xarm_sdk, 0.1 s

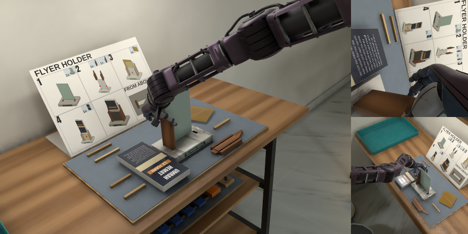R 601 -370 128, -19 -52 -83, 97 -24 -7, 59, tips 15 -5 104, 18 86 105, 7 48 105, -11 82 102, -23 83 89. Base. Camera 204 427 634, 35 -80 -49, -93 -36 -8
arm.set_servo_cartesian([601.2, -369.6, 127.6, -175.3, 33.4, 78.4])
arm.set_gripper_position(620)
arm.move_thumb(14.6, -4.7, 104.1)
arm.move_index(17.7, 85.6, 104.8)
arm.move_middle(6.9, 47.8, 104.9)
arm.move_ring(-10.5, 81.8, 102.4)
arm.move_little(-23.0, 82.8, 88.5)
base.move(0.0, 0.0, 0.0)

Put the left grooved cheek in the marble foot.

arm.set_servo_cartesian([600.7, -369.5, 126.4, -175.3, 33.3, 78.4])
arm.set_gripper_position(462)
arm.move_thumb(14.0, 0.2, 105.0)
arm.move_index(17.3, 85.5, 105.0)
arm.move_middle(5.6, 43.2, 103.2)
arm.move_ring(-10.5, 82.0, 102.4)
arm.move_little(-23.1, 82.1, 89.0)
base.move(0.1, -0.1, 0.0)
